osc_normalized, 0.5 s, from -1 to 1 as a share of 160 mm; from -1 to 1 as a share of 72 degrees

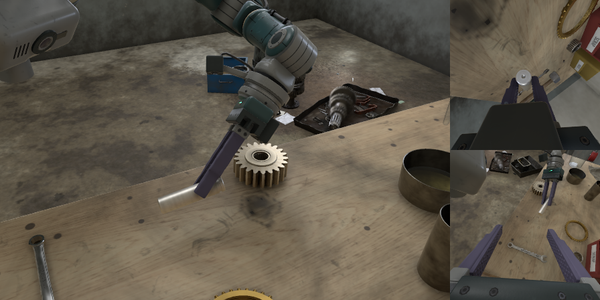R 326 -50 243, -27 71 -65, 93 38 3, 80. L 332 206 72, 22 -72 -66, 84 -20 50, 23. Camera 719 71 419, -75 33 -57, 41 91 -1

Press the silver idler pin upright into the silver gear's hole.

[0.000, 0.000, 0.000, 0.000, 0.000, 0.000, -1.00, -0.189, 0.368, 0.175, 0.250, -0.375, -0.192, 0.98]
